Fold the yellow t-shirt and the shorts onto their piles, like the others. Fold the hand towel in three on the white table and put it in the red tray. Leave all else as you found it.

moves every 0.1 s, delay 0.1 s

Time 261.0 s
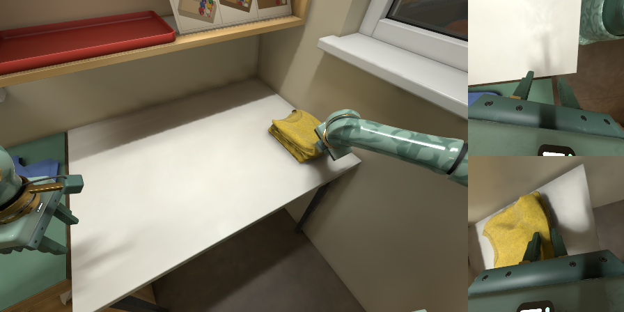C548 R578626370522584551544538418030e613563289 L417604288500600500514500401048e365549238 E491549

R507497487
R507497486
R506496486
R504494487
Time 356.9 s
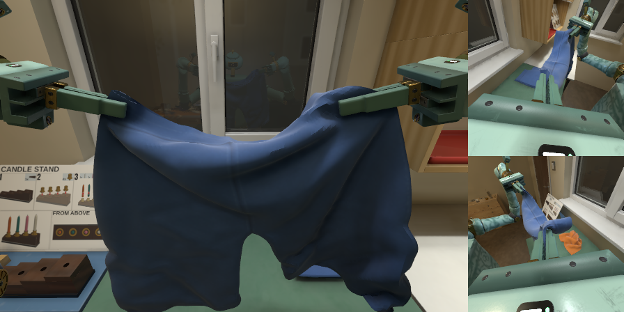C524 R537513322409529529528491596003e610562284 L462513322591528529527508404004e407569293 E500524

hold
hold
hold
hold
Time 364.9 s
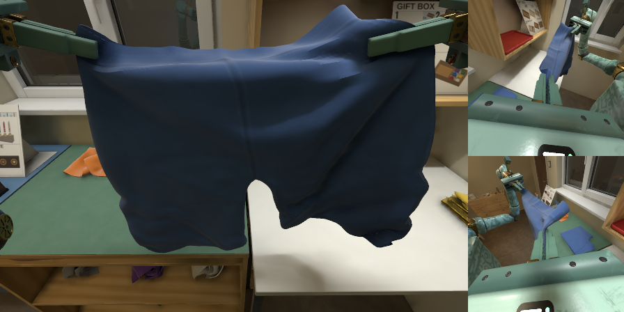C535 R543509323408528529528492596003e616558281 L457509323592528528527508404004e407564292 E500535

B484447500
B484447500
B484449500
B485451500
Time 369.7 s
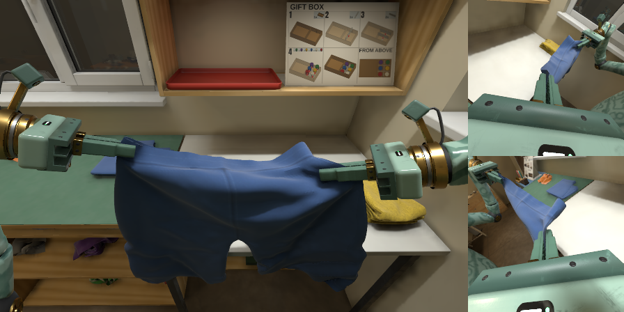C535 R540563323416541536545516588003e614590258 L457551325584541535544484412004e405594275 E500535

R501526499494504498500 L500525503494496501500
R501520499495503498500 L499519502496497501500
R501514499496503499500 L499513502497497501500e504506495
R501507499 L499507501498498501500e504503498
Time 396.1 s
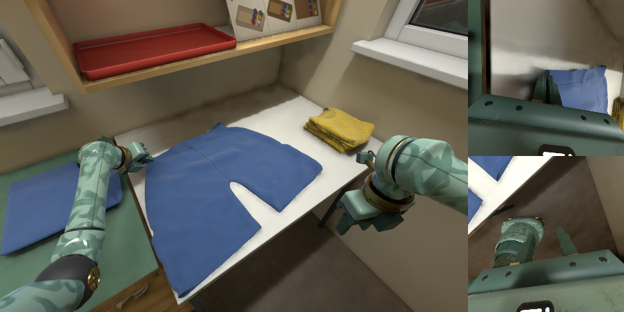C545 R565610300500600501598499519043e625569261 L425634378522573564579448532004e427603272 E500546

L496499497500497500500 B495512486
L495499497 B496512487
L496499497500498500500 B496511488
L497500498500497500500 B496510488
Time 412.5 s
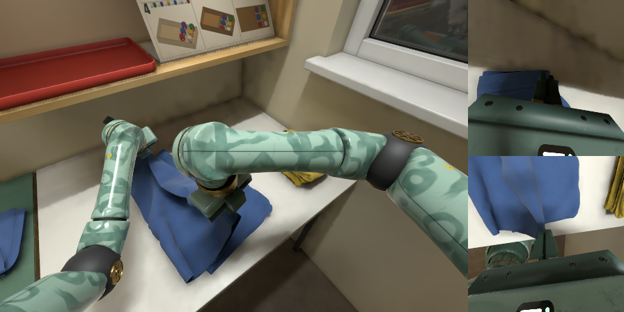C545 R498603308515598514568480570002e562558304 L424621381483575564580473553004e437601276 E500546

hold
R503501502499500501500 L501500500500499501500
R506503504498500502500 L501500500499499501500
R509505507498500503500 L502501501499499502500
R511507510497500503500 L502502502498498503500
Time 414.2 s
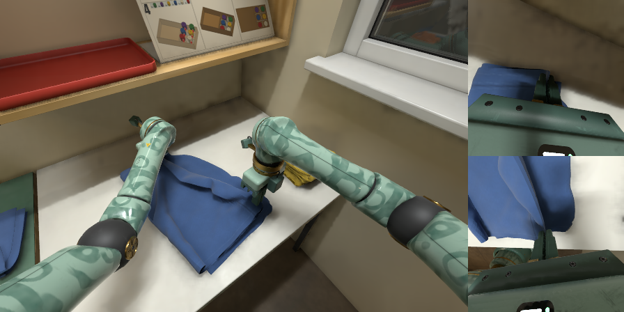C545 R516622325489599489571516569002e580583290 L428629385458577549573497568004e444593285 E500546

R509519508495501506500e499514490 L502508502495496505500
R508520507494501506500 L502508502495495505500
R507519506495501505500 L502508502496495504500
R505516505496500505500 L502507501497496503500
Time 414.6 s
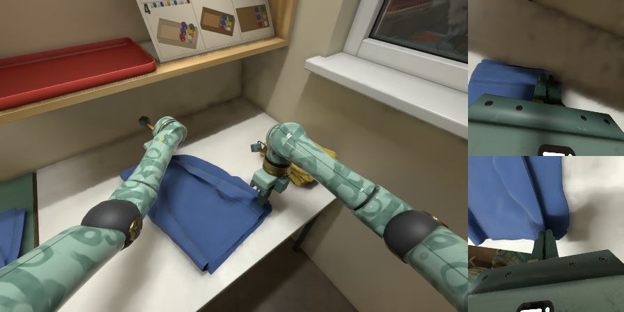C545 R520632328479596480570529566002e579589285 L429633386449576540568508573004e447583293 E500546

R503512503497500504500 L501505500497497502500
R503509501498501502500 L501503500498498502500
hold
R501501500500500500500
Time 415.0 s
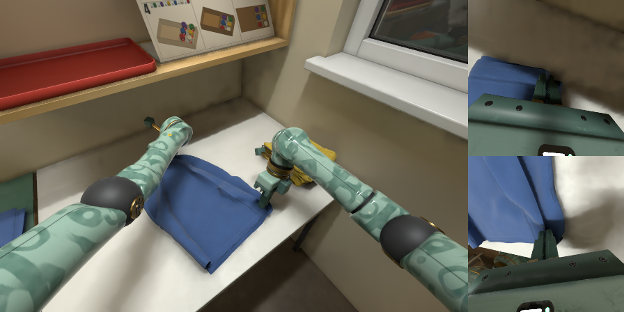C545 R521636329475594477569534564002e578590284 L429635387445575536565512575004e448576297 E500546

hold
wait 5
R500499501
hold
hold
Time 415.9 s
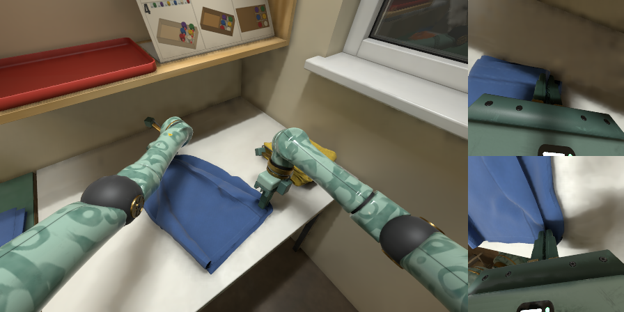C545 R521636330475594477569534564002e578590285 L429635387445575536565512575004e448576297 E500546

hold
R501500499
hold
hold
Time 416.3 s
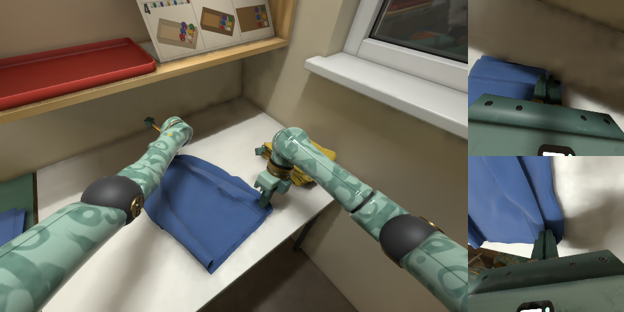C545 R521636330475594477569534565002e578590285 L429635387445575536565512575004e448576297 E500546

hold
R500500500501500499510 L500501500501501499496
R500500500502500498506 L500500500501502498504
R500500500502500498500 L500500500502502498500
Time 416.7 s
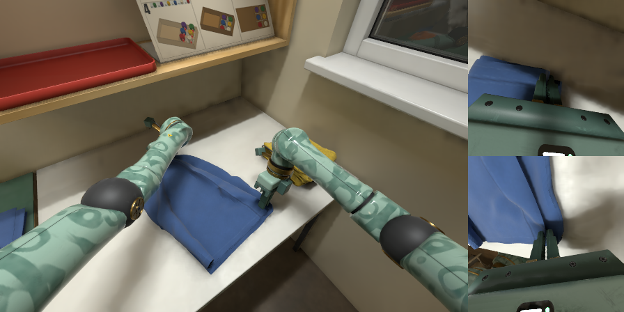C545 R521636330476595478569533565013e578590285 L429635387446576537566511574004e448577297 E500546

R501500501502500498500 L501500500502502499507
R501500501502500498503 L501499500502502499500
R501500500503500497507 L501499500502502499503
R501500500503500497500 L501499501502502499500
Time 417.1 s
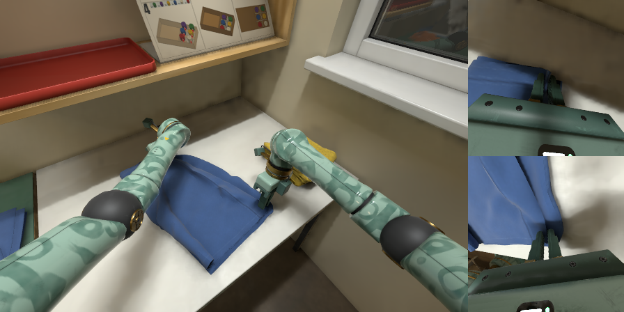C545 R522636330480596481570527566014e578590284 L430635387449576541569507572014e447583293 E500546

R501501500502500497503 L501499501502502499504
R501500501502500498500 L501499501
R501500501503500498504 L501500501502501498503
R502500501503500497500 L502499501502502498500
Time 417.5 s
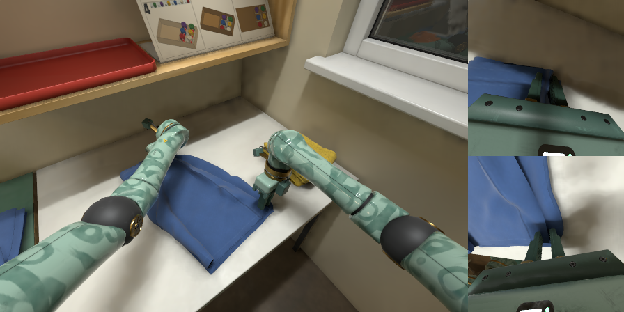C545 R522636330483597484571523567021e579590284 L430635387451575543570505571021e447584292 E500546

R502501500502500497503 L502500500502502499504
R501500501502500498500 L502500500502502499500
R501500501502500498500 L502499501502502498500
R502500501503500497500 L502499501502502498500
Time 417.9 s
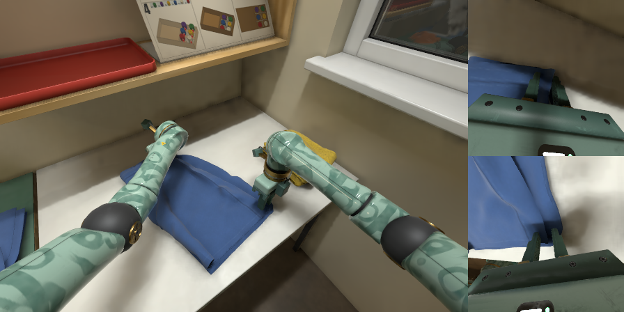C545 R523637331487598488572518567024e579590284 L431635388454575547572501569024e446587290 E500546

R503500501503500497503 L502500502502503498503
R504501502503500497500 L504500503503504498500
R505501504504500496500 L505500503504504497500
R506501506504500496500 L506501503504504497500
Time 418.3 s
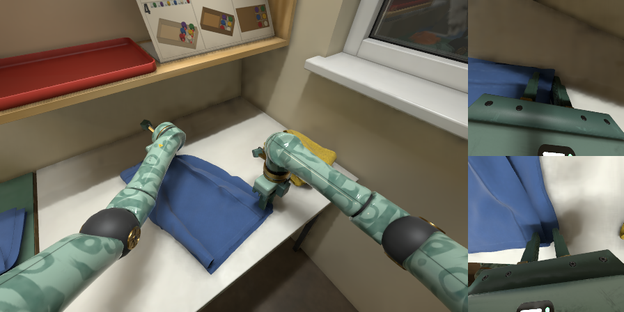C545 R524637332491599492572512568027e579590284 L432635389459575552575496566027e445589289 E500546

R507500507504500496500 L507501505504505497500
R508500507504500496500 L508502506504505497500
R508500507504500496503 L507502505504504497500
L504501503503502498500e489503498
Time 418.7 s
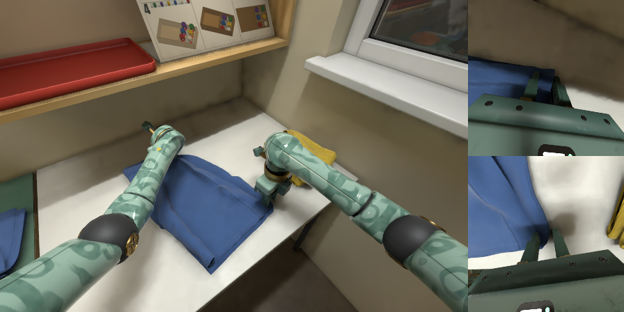C545 R527638335497600498573504568029e579590285 L435635391465573559579489560028e444591287 E500546

Le482500501
L500501500500501499500e480496503
L500501500e480494504
R500500500 L500501500500500499500e481492505
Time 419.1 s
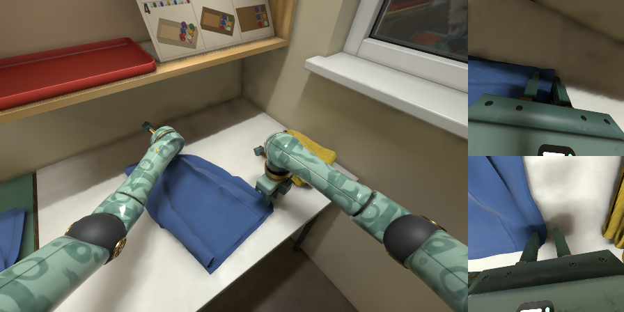C545 R528638336499600499573502568030e580590285 L436635391467573561580487559028e438591287 E500546

Le482491506
Le483490506
Le484488507
Le485487507
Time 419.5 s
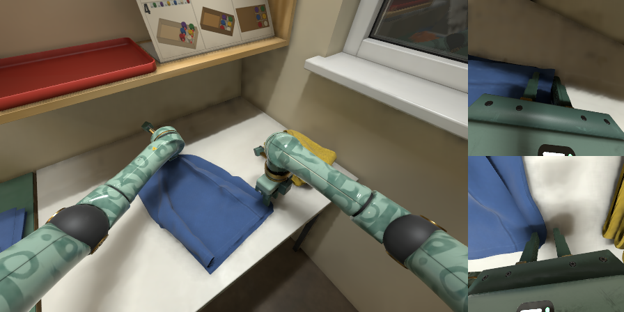C545 R528638336498600499573502568030e579590285 L436635391467573560580487559028e431588290 E500546

R502500501501500499500 L501501501501501499503
R505500504502500497500 L504501503502503497500e492496501
R507499506503500496500 L506501504503504496500e493499499
R506496506503500497500 L507499503503504497497e494501498
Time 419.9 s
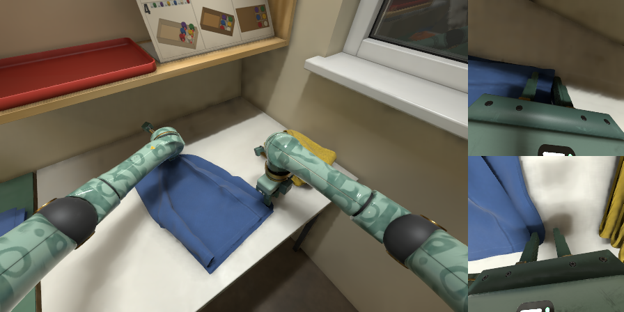C545 R529638337501600501573498568030e579590285 L437635392470572563581485557031e426584292 E500546

R505490505 L509494500503504497500
R504480504e502494505 L512486496503503497500
R503475503 L511480491502502498500
R502477501 L511479488500502498500
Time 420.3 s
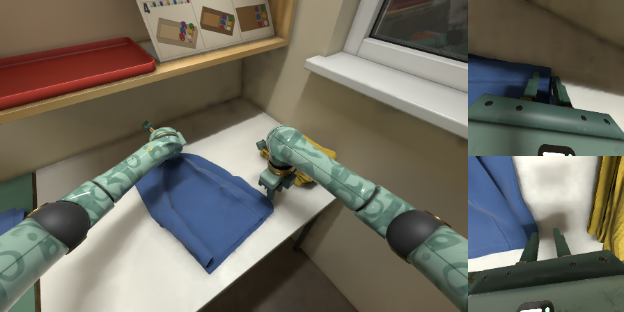C545 R531632338503600503573496568030e581588286 L441631391476570567583479552028e423585290 E500546

R501482500500501500500 L508483486498501499500
R500487498499502500500 L504487482496501499503
R500489497499503501500 L500489478496501499500
R500490496499503501500 L496490474495500500500e485504490
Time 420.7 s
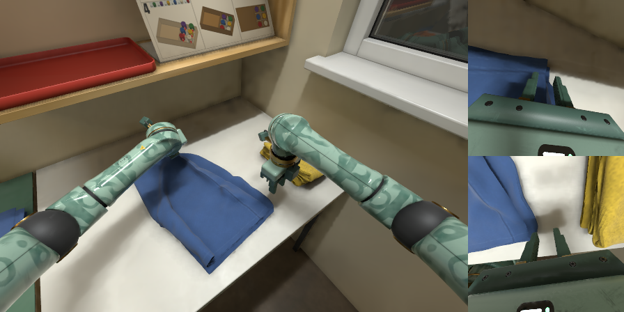C545 R532625338503600503574496567030e582584288 L444625384479573565584479551031e419587287 E500546

R501491495500503500500 L493490471495500500500
R501492494500503500500 L490491469494501500500
R501493493499502501500 L487492466494500500500
R501493493499502501500 L485492464495500500500
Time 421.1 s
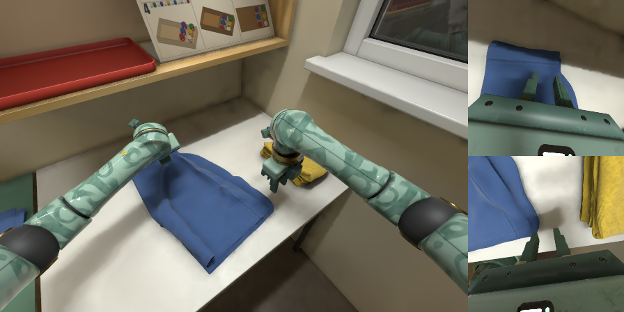C545 R532621337502600502577497564030e584582289 L441621371480578560584483551031e411590281 E500546

R502494492499503501500 L483492462495500500500e476503479
R502494491499503501500 L481492461494500500500e475501479
R502493492499502501500 L481493461494500499500e476500479
R503493492499502500500 L481494462494500499500e476498478
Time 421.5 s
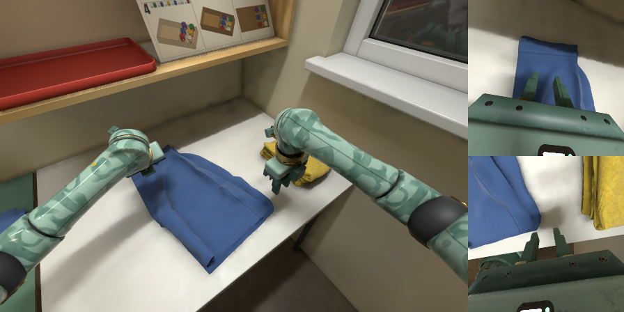C545 R533619333501600501579499561030e587580289 L434618355481582554584486552031e401592272 E500546

R503494492500503500500 L481493463494500500500
R503494491500503501500 L481493463494500500500
R504493492499503501500 L482494465494501500500
R504492492499503501500 L484494467493502499500
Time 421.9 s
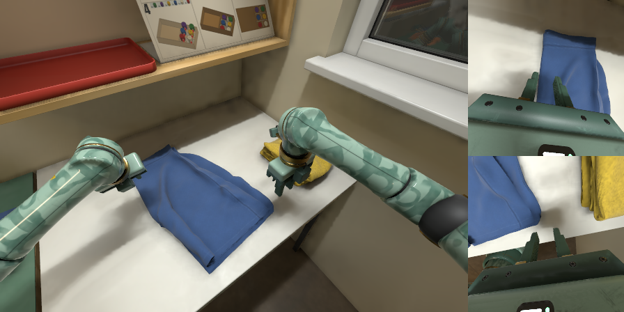C545 R534616330500600501582500558030e591578288 L426616340482586548585489552031e391590263 E500546

R505492493499504500500 L485495468492502498500e474480484
R506491492500505500500 L484495468490503498500e472475485
R507491492500505500500 L483495467490503498500
R508492491500504500500 L484495468490504497500
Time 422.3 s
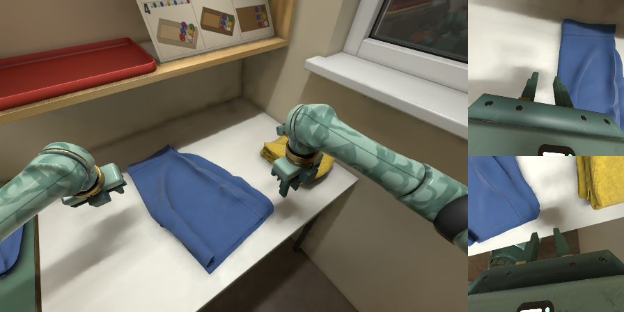C545 R536613327500600500585500552030e595575288 L420614326486591538587493549031e380583255 E500546

R509491491500505500500 L484495468489504497500
R509491490499505500500 L483495468489504497500
R509491490499505500500 L482495468490504497500
R510491490500505500500e511495495 L482495468490504497500
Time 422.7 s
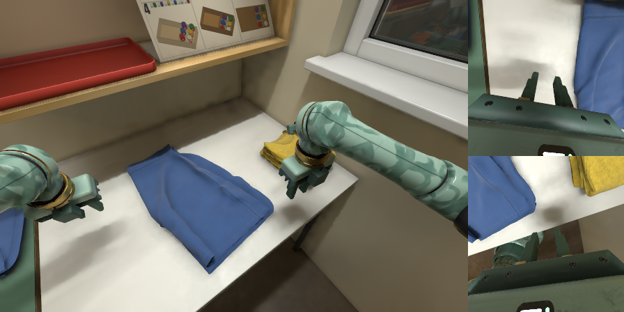C545 R540609323500600500589501546030e600572287 L413612312492597525590496544031e370571246 E500546

R511491489500504500500 L481495468490504498500
R512492489500504500500 L481495468490504498500
R509493492500504500500 L486496475492503498500
R504496496 L493497489
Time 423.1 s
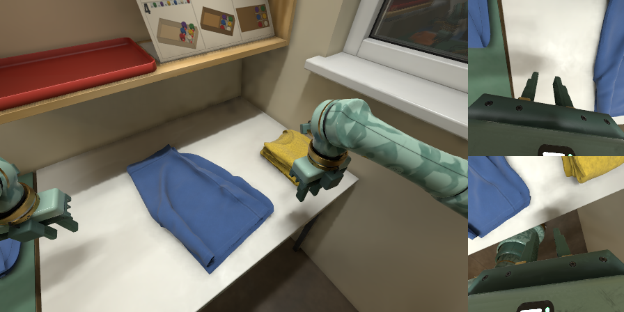C545 R545605318499600501592500539030e607568284 L405611298496599511592499539031e362546237 E500546

R501499499
hold
hold
R497500501500497500503 L503500502499501500500e502524500
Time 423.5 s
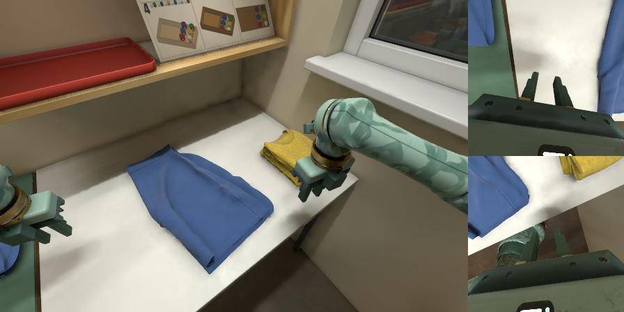C545 R545605318500600500592500539030e607568284 L404610297497599510592499539031e362543236 E500546

R493500504500494500507 L506500507499503500506e506546503
R489501507499491500500 L510501514499506500500
R486502509500488500506 L515502518499508501511
R483502511500485500500 L519501522499509501500
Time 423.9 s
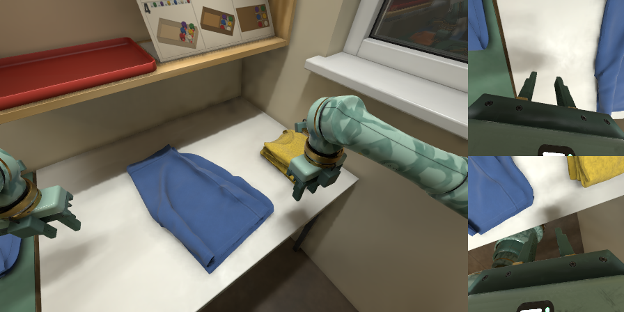C545 R541605321500600500586501551043e603569287 L408611303497600508595500531043e366562241 E500546

R481503511500483500506 L521502524499510501506
R480504510500482500500 L521503525499512501500
R480505510501482500506 L520503524499512500506
R480505509501482500500 L520503523500511500500
